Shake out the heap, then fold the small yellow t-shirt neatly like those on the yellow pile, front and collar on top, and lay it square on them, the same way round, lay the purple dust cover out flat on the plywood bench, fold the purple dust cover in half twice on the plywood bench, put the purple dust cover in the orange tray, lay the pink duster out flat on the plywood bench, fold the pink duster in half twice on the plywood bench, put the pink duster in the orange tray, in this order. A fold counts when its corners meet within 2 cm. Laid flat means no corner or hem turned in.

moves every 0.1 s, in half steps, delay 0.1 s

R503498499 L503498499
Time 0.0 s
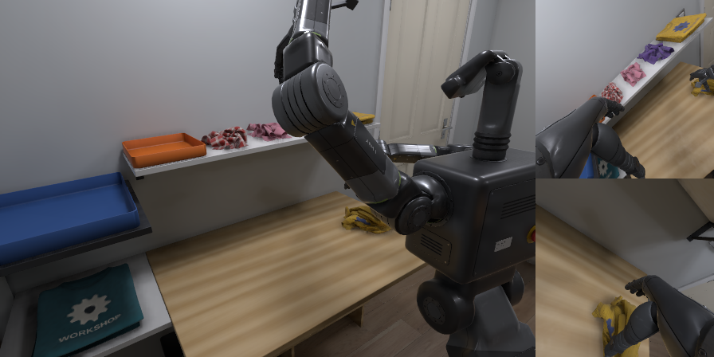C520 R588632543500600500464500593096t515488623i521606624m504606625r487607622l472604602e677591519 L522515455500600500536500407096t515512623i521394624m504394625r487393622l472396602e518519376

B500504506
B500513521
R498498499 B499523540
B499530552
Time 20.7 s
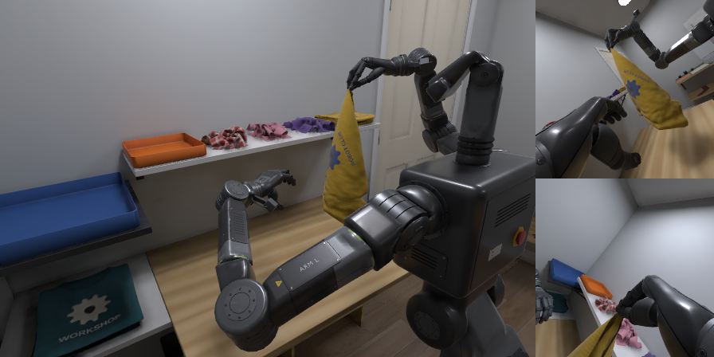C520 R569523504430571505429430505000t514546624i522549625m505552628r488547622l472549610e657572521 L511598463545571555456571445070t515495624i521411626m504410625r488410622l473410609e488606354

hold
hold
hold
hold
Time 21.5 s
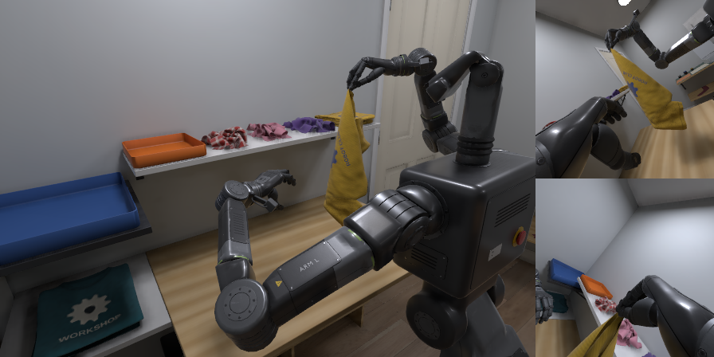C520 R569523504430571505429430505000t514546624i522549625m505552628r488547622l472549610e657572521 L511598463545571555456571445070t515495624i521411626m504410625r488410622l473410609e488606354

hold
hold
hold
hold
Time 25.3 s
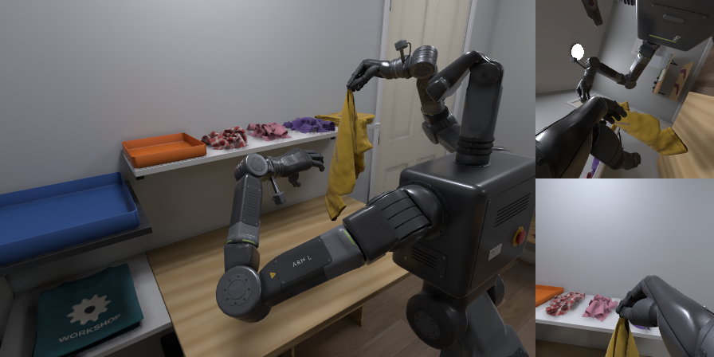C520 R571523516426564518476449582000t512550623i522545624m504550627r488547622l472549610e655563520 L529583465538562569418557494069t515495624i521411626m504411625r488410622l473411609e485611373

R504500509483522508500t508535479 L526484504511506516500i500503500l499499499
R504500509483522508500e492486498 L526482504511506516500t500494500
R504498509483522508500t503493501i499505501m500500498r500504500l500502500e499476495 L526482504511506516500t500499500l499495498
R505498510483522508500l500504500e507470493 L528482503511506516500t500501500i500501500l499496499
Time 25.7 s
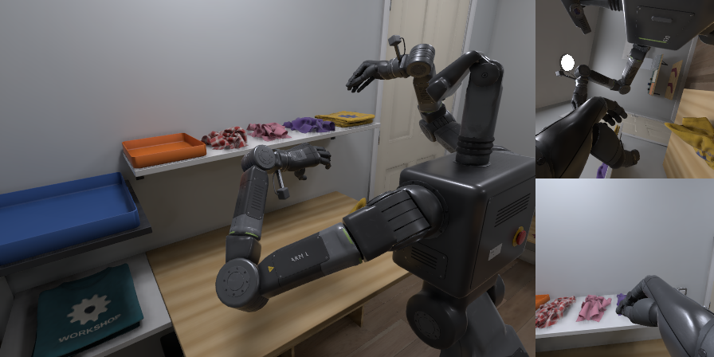C520 R571523518425562522492459591000t512551623i522546624m504551627r488547622l472549610e652560520 L534580466534561572412547502060t515490624i521415626m504415625r488415622l474417611e484610378

R505500510485522509500e512468491 L528484503511506516500
R505498510485522509500t506520490i499489495m501491495l500502500e512468491 L530482504511506516500l499497499
R505498510483522508500t507526485i499486493m501489494e511466490 L529482506511504516500l500501500
R505498510483522508500t505518491i499491497m501492496e509466489 L530484504511504516500l499498499
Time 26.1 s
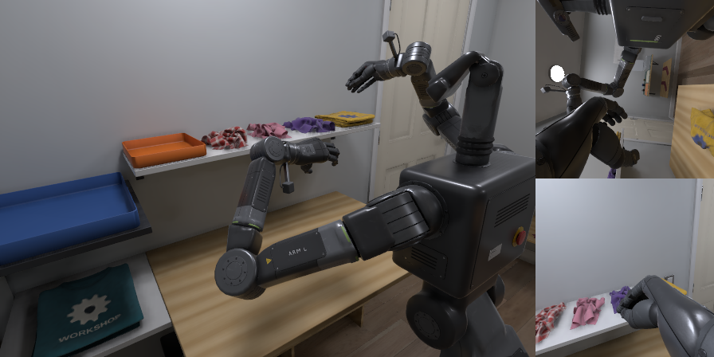C520 R571523521425560527509469595000t512549622i522547624m503553626r488551622l472553610e654554518 L539577468530559575407536510060t515490624i521415626m504416625r488415622l473415610e483608384

R505498510483522508500t502504497i499499500m501495498e505468489 L528484503511506516500
R504498509483522508500t502496501i502503502m502497499e503468488 L529484506510506518500
R504500509482522510500t500492502i501504502m501498500e504468486 L531482507510506518500
R504498509485522509500t500495501e504468486 L532482505511506516500
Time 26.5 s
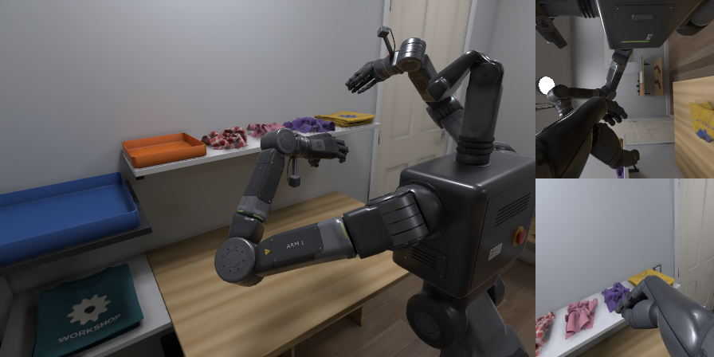C520 R572523523426559531526482595000t512549621i522546624m503552626r488551622l472553610e655547516 L545574469526556578404523515060t515491624i521415626m504416625r488415622l473417611e482604391

R505498510485522509500e502468485 L530482504511506516500
R504498509483522508500t500498500i501503501m500499499e500468484 L530482504511506516500
R504500509482522510500e500470484 L531484507511506516500
R503498507483520508500e498470485 L531484507509506515500
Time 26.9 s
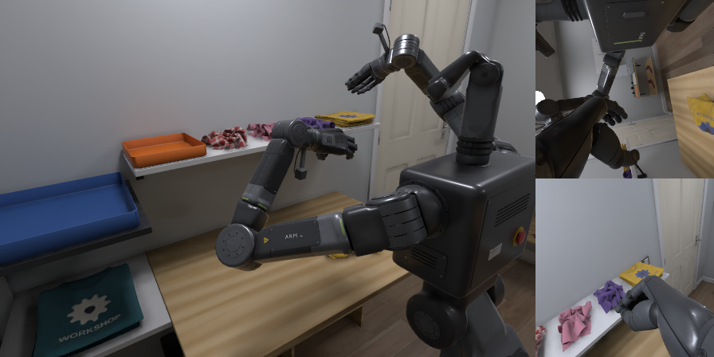C520 R572523526427558536541496591000t512548621i523547624m503552627r488551622l472553609e655541513 L550571471523553581403511521060t515491624i521415626m504416625r488415622l473417611e482600398

R504496505487516506500t499497500i501503501e498476487 L526486504509504512500
R504498505491512504500 L520490503506502509500
Ri502503501e501492494 L512494500
R503498499499502502500
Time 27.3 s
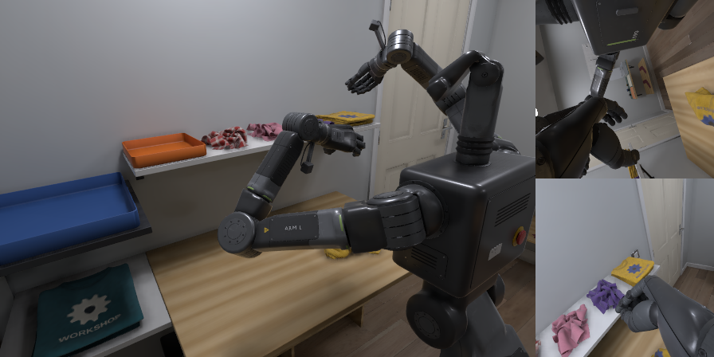C520 R573523527428558539552506585000t512548620i523547624m503552626r488551622l472553609e655536510 L555568472521550584403500524060t515491624i521415626m504416625r488415622l473417611e483596404

hold
hold
R501498498
R504500500503498499500t498495501i500503501m499503500r500503500l499503500 L503504499498498499500t500495500i500504500m500505500r500505500l499497498
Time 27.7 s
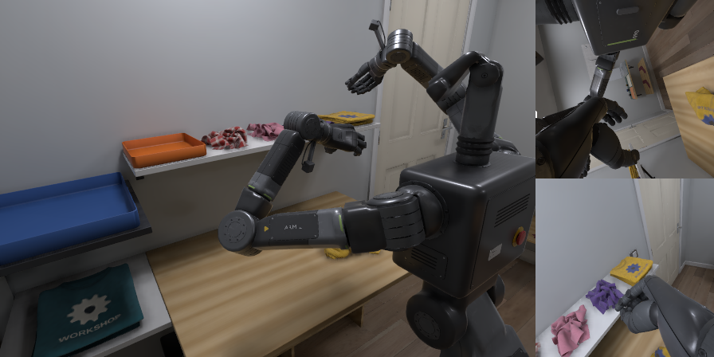C520 R573523528428558540553507585000t513547620i525550625m503551626r488551622l472553609e655535510 L556568472521550584403500524060t515491624i521415626m504416625r488415622l473417611e483596405

R509502501507492497500t498481503i501514503m499515502r499513501l498511502e523500500 L504512500495496497500l499497498
R518504502513486494500t498466503i501529503m499525502r500524501l499525501e545500499 L508524502490492494500i500504500l499497498
R525504501519482493500t500466501i499530500m501526500r500526500l501528500e557506499 L511534502487488490500t500497500m500501500r500502500l499501498
R529508502521478492500t501477500m502516499 L514540504484486488500t500491499i500505499m500502499
